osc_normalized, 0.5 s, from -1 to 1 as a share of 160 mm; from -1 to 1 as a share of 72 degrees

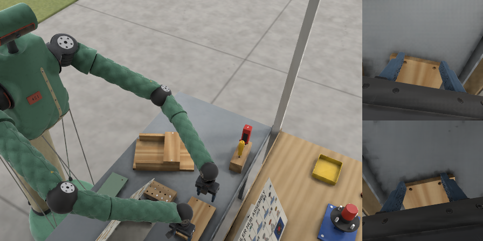R 951 -74 52, -1 0 -100, -100 0 1, 70. L 951 179 52, 0 0 -100, 100 0 0, 70. Base. Camera 1313 -776 1612, -34 62 -71, 87 49 2

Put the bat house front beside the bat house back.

[0.001, 0.032, -0.202, 0.000, 0.000, 0.000, -0.27, 0.001, -0.032, -0.205, 0.000, 0.000, 0.000, -0.27, 0.000, 0.000, 0.000]
